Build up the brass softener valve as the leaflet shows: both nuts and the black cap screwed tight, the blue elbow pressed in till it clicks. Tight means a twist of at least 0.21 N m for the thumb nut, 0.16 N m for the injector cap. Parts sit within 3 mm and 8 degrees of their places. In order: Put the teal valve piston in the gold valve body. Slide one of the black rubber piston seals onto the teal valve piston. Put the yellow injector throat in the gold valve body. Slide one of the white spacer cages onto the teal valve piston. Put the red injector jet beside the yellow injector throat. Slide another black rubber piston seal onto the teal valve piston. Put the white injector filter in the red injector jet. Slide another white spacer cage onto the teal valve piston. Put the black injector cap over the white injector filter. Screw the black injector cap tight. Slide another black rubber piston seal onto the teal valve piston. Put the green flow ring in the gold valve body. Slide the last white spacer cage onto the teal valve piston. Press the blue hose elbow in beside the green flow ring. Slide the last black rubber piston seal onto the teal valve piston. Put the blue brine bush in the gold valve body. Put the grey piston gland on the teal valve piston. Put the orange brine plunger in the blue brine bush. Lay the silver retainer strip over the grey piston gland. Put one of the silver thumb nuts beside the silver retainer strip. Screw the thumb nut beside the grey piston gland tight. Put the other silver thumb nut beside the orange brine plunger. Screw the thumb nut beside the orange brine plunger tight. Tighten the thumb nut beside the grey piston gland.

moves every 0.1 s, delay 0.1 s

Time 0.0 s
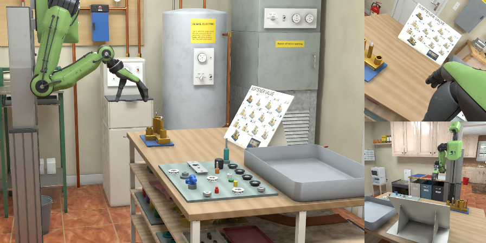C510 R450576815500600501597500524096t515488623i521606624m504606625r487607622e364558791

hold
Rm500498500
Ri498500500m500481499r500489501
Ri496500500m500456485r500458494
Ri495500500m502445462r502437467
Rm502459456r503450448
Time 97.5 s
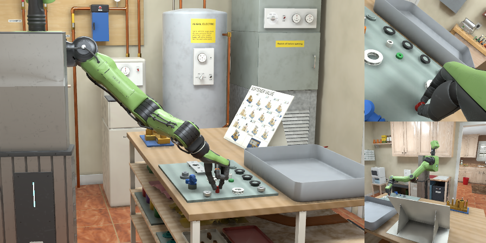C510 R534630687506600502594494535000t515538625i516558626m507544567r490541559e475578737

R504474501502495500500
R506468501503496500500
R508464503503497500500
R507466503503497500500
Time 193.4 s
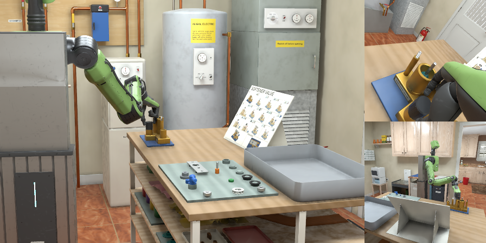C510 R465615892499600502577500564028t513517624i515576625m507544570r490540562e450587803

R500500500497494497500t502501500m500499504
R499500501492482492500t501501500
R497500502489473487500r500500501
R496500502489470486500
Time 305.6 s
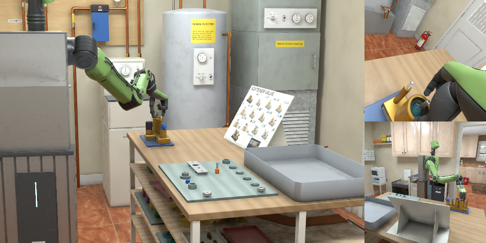C510 R476607907501600500575499567028t515517625i515576626m506544574r490540566e449575818

R506486486499503498500
R502491475499504497500i500494500
R489497466500504498500i500497499
R479503461500504499500t500505499i500494499m500500498r500500498
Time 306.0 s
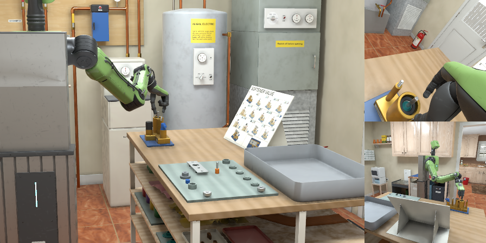C510 R476603900504600500578497563019t515523625i515570626m506544574r490540566e453579812

R475508460t500502499i500497499m500500501r500501500
R475512461499502500500t500503499i500496499m500500499r500500499
R477517461t500499500i500502500m500500501r500500501
R479519461500501501500t500503500i500498500m500500499r500500499
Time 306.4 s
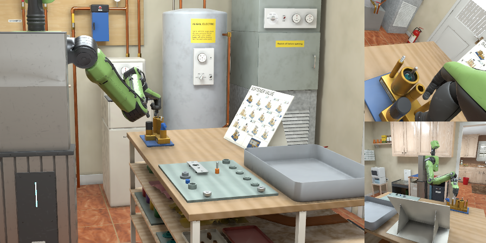C510 R466606883505600500580496560014t515526624i515566624m506544573r490540565e456587798

R481518462500501501500m500500498r500500498
R484515467m500500497r500500497
R487512475t500498501i500503501m500500502r500500502
R491508484499500501500m500500502
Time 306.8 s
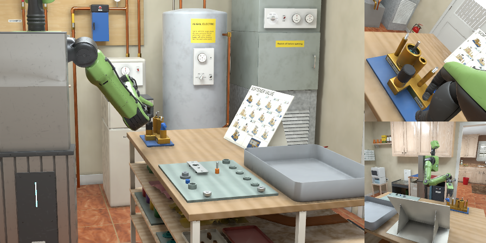C510 R459613868505600500580496559011t515528624i515565625m507543571r490540563e458591785

hold
Rt500499500m500500501
hold
hold
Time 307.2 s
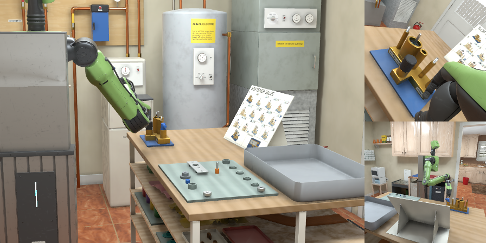C510 R458614865504600500580497559015t515526625i515568626m507543573r490540566e458592784

hold
hold
B500500496
B500500488
B500500478
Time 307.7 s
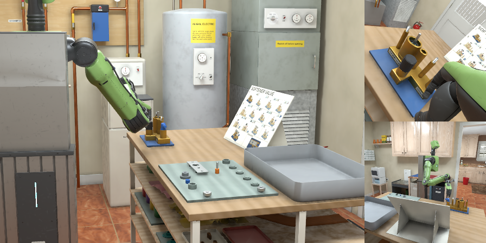C510 R459615864504600499581497558015t515525625i515569626m507543574r490540566e458592783

R500500499 B500500469
B500500460
R501500499 B500500452
B500500446
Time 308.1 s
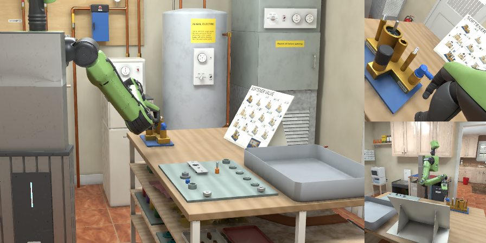C510 R473615853504600499587497549015t515525625i515569626m507543574r490540566e463592773

B500500439
B500500433
R500500499500501500500 B500500428
B500500424
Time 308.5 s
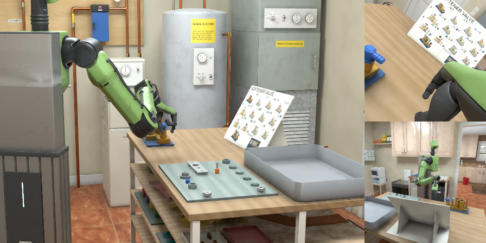C510 R494615832503600498595497530015t515525625i515569626m507543574r490540566e468592754

B500500421
B500500418
B500500417
B500500416
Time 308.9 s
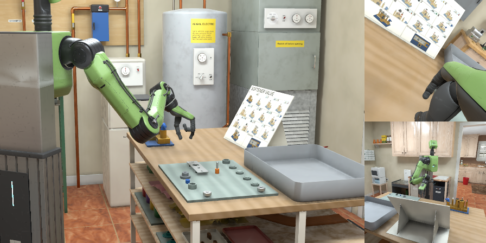C510 R513615800503600497600497506015t515525625i515569626m507543574r490540566e469592731

B500500417
B500500419
B500500422
B500500426
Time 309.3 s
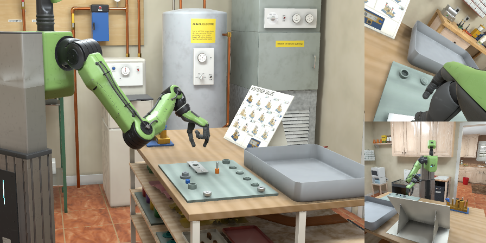C510 R523615764502600497598497482015t515525625i515569626m507543574r490540566e465592708

B500500431
B500500436
B500500442
B500500449
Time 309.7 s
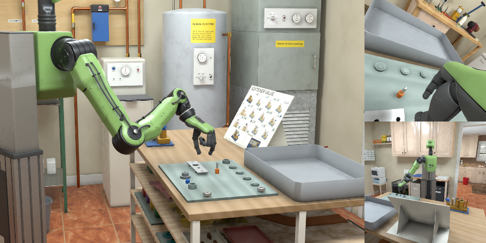C510 R526615735501600497593497464015t515525625i515569626m507543574r490540566e457592691

B500500456
R500500501 B500500465
B500500474
B500500483
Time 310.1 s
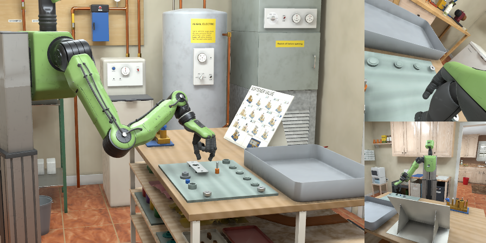C510 R524615718501600497589498454015t515525625i515569626m507543574r490540566e451592682

R500499501500499500500 B500500491
hold
hold
R492506500
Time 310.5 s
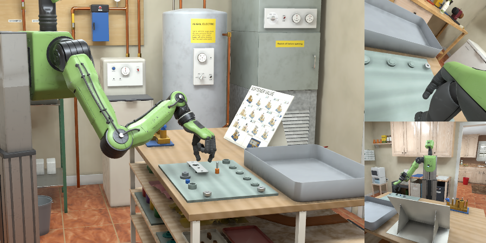C510 R524615716501600496588497453015t515525625i515569626m507543574r490540566e450592681

R483513500501498500500
R475518499501497500500
R472520498502497501500
R475519499
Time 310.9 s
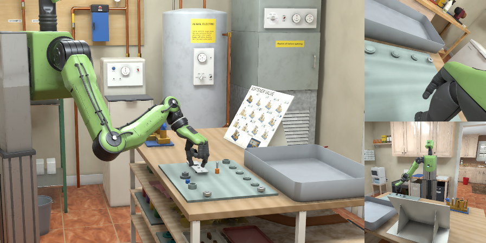C510 R515621715501600498590498456015t515525625i515569626m507543574r490540566e442594675

R481514499501499501500
R489508500501499501500
hold
hold
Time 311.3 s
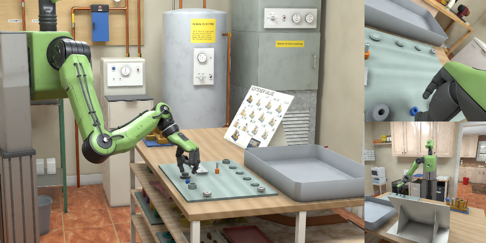C510 R509625715500600500590500457015t515525625i515569626m507543574r490540566e437594673

R500500500
R500501500
R500508499500498500500
R501515499500495500500
R501515499500495500500
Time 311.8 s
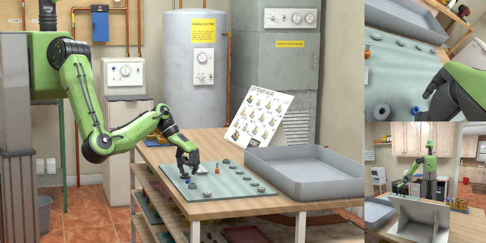C510 R509628715500600499591500459015t515525625i515569626m507543574r490540566e436594672

R501512499500496500500
R501509500500497500500
R500506500500498500500
R500503500
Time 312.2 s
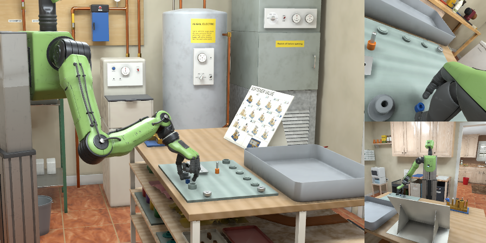C510 R510632715500600499593500464015t515525625i515569626m507543574r490540566e434595672

hold
hold
Rt500505500i500495500
Rt500506500i500494500
Ri500494500
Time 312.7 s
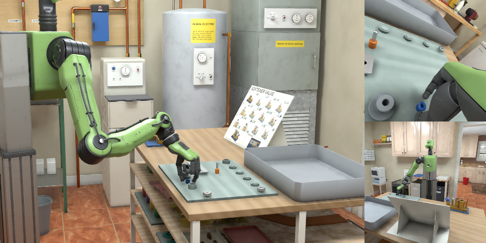C510 R510633715500600499594500465012t515528625i515566626m507543574r490540566e434595672

Rt500505500i500494500
Rt500505500i501494500
Rt500505500i501493500
Rt500503499i500496499
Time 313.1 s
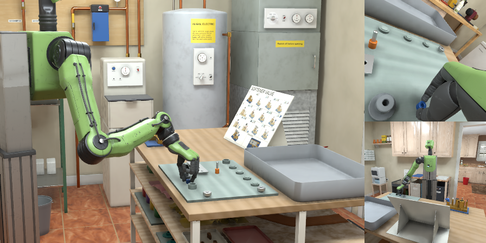C510 R510633715500600499594500465004t515533625i516560626m507543574r490540566e434595672

Rt501506498i501493497m500500498r500500497
Rm500500497
Rt500509498i501492498m500500497r500500497
Rm500500497r500500497
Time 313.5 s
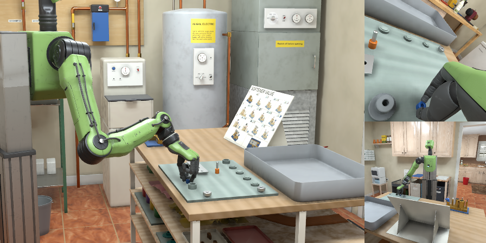C510 R510633715500600499594500465003t515533625i516559625m507543572r490540564e434595672

hold
Rt501508498m500500497r500500497
R500499500
R500494500500502500500
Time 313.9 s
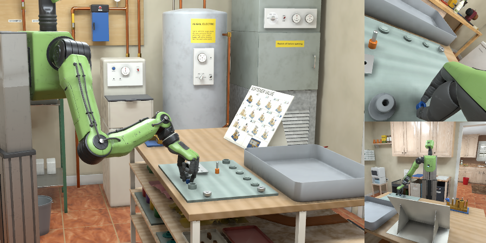C510 R510633715500600499594500465003t515533625i515559626m507544569r490541560e434595671

R501488501500504500500m500501498r500501499
R508482506
R516479511499502501500
R523475515499500501500
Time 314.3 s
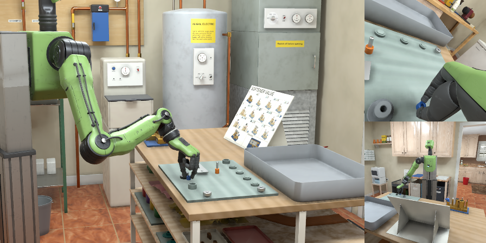C510 R512627716500600499592500461004t515533625i516559626m507545566r490541559e439595676

R528472517499499501500
R531471518499498502500
R532471517499498502500
R531472516500497501500
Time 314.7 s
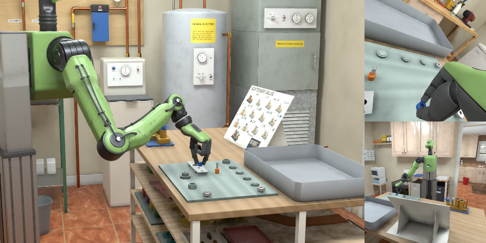C510 R522617723498600498592501462004t515533625i516559626m507545566r490541559e449595686

R529475514500497500500
R524480511500497500500
R517486508500497500500
R509492504
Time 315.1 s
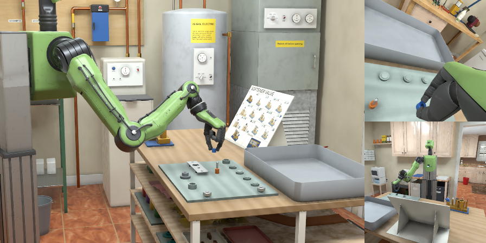C510 R536606729496600498594503466004t515533625i516559626m507545566r490541559e462590698

hold
R500499500
hold
R500500501
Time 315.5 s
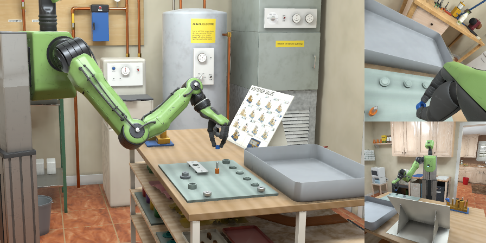C510 R537605730496600498594503467004t515533625i516559626m507545566r490541559e463589698

B500500504
B500500513
B500500524
R500500502 B500500534
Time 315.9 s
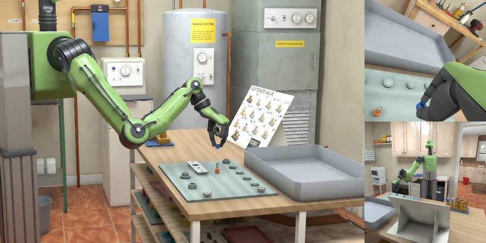C510 R537605735496600498596503471004t515533625i516559626m507545566r490541559e464589702

B500500543
B500500551
R500500500500500500500 B500500559
B500500565
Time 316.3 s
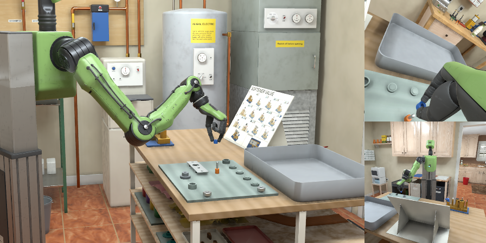C510 R536605756497600497598503483004t515533625i516559626m507545566r490541559e468589711

R499500501 B500500571
B500500575
B500500579
B500500581
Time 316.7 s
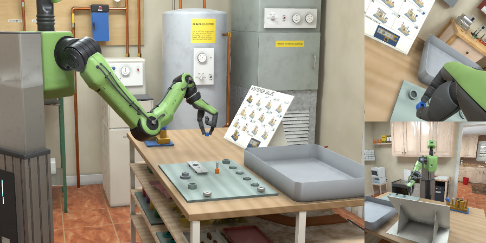C510 R527605795497600497600503507004t515533625i516559626m507545566r490541559e471589737

B500500582
B500500582
B500500581
B500500579
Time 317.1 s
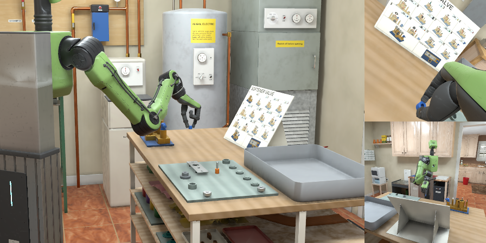C510 R508605831498600496595503531004t515533625i516559626m507545566r490541559e468589761

B500500575
B500500569
B500500563
B500500556
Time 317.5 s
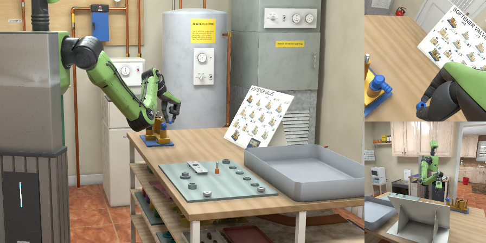C510 R486605857499600496586503550004t515533625i516559626m507545566r490541559e461589781

B500500549
B500500540
R500500500 B500500531
B500500521
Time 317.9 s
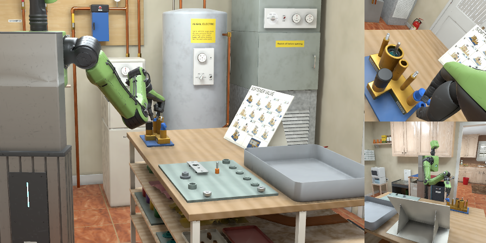C510 R470605870500600496579503561004t515533625i516559626m507545566r490541559e455589791

R501500499 B500500511
hold
hold
R500499500
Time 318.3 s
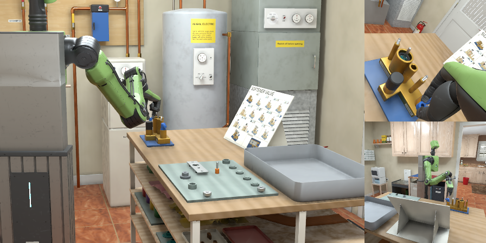C510 R468605872500600496578503562004t515533625i516559626m507545566r490541559e455589793

hold
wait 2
R501499510501498500500
R502497521501497501500t502508498
R503497532501495501500
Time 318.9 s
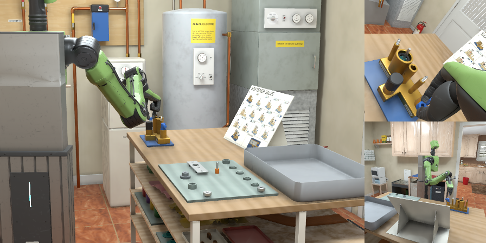C510 R469604875500600497577502564004t515533625i516559626m507545566r490541559e454588796

R505497538502494501500
R512500538502495500500
R519503533501496499500
R519506525501496498500
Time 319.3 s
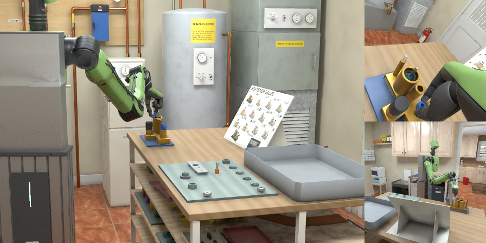C510 R472604890499600498572502569004t516533625i516559626m507545566r490541559e451582807

R515506518
R508504509501499499500
hold
hold
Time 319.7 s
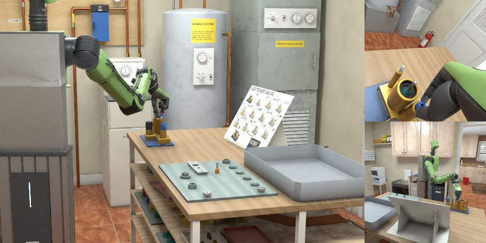C510 R477606897500600498570501571004t516533625i516559626m507545566r490541559e451579809

hold
R502501500
R503502500
hold
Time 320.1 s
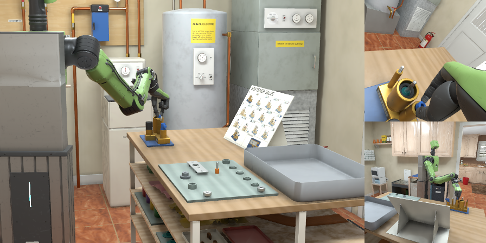C510 R478606897501600499570501571004t516533625i516559626m507545566r490541559e451579809

hold
R500500500
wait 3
R499500501
Rt499508498
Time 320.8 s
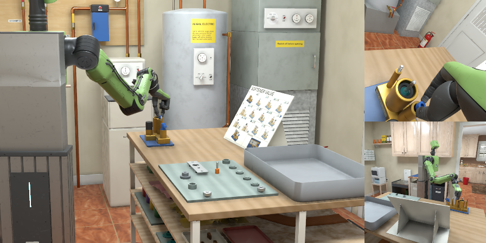C510 R478607897501600499570501571004t516533625i516559626m507545566r490541559e451579809

hold
hold
R500501500
R500503500
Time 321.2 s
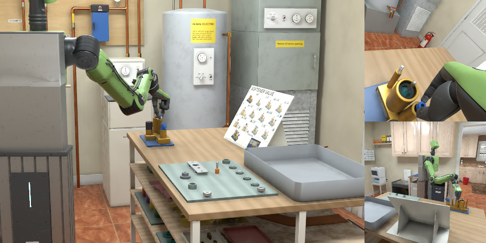C510 R478607897501600499570501571004t515533625i516559626m507545566r490541559e451579809

R500504500
R499504500
hold
hold
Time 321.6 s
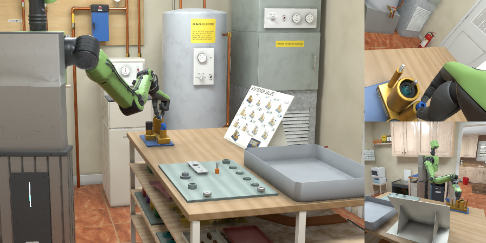C510 R478608897500600499570501571004t515533625i516559626m507545566r490541559e451580809

Rt502508498
R500500500
Rt501506498i501494498
Rt500502499i501498499
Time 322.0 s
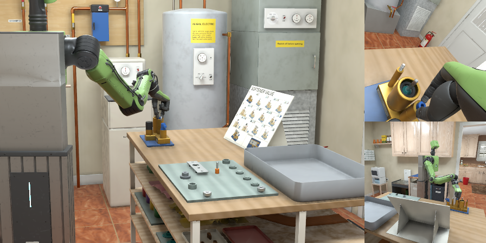C510 R478608897500600499570501571004t516533625i516559626m507545566r490541559e451580809

Rt499499500i500501500
Rt499498500i499502500
Rt499497500i499503500
Rt500496500i499504500
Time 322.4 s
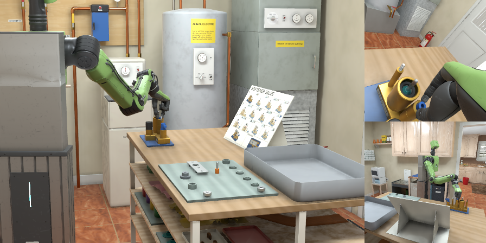C510 R478608897500600499570501571007t515530625i515561626m507545566r490541559e451580809

Rt500495500i499507500m500500502r500499503
Rr500499505
Rt500499499i500503499m500498505r500499505
Rr500500504
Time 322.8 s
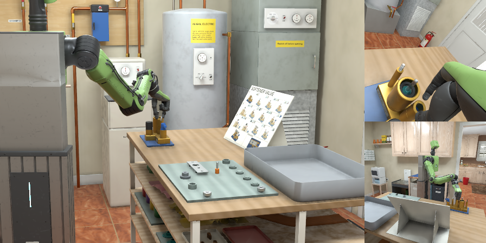C510 R478608897500600499570501571015t515526625i515567626m507544569r490540563e451580809

Rm499499504
hold
Rm500501502
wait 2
R500493500i500499500
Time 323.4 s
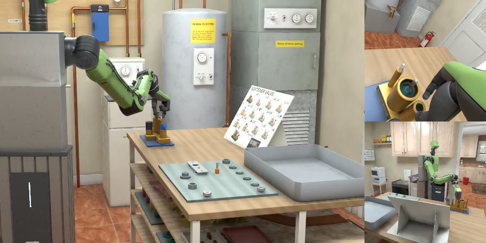C510 R478608897500600499570501571014t515527624i515567625m507544574r490541566e451580809

R499488498t500495500i500505500
R492487492500501500500
R483491482
R477498472501501500500
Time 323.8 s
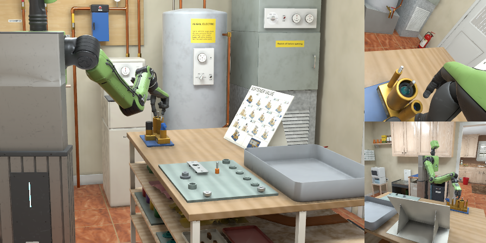C510 R475604893500600499571501571021t515522624i515572625m507544574r490541566e451581807

R475505465
R478512460500501500500
R482516458500502500500
R485518459499502500500
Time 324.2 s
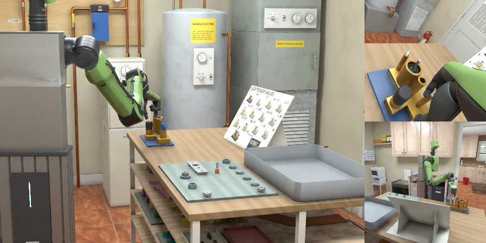C510 R466608877501600500572499569021t515522624i515572625m507544574r490541566e452591792

R488517461499502500500
R491514468
R494510477
R496506488
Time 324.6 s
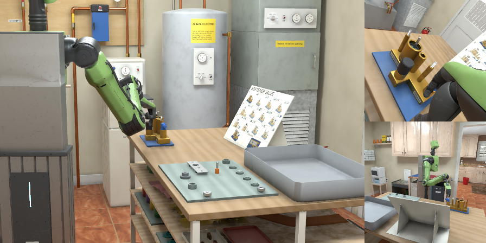C510 R462613863502600500573499568021t515522624i515572625m507544574r490541566e455595779

R498502496
hold
hold
B500500498
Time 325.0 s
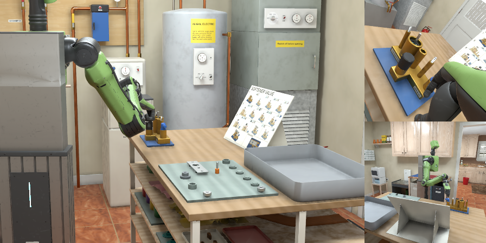C510 R462614862501600500573499568021t515522624i515572625m507544574r490541566e455596778

B500500491
B500500481
R501500499 B500500470
R501500499500501500500 B500500460
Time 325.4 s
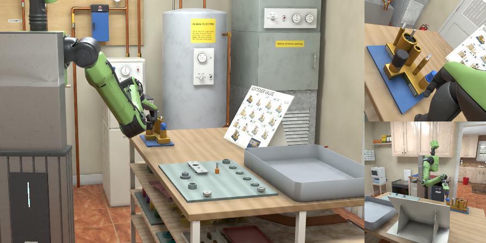C510 R468614858501600499577499564021t515522624i515572625m507544574r490541566e456596774

B500500450
B500500443
R500500499 B500500436
B500500430
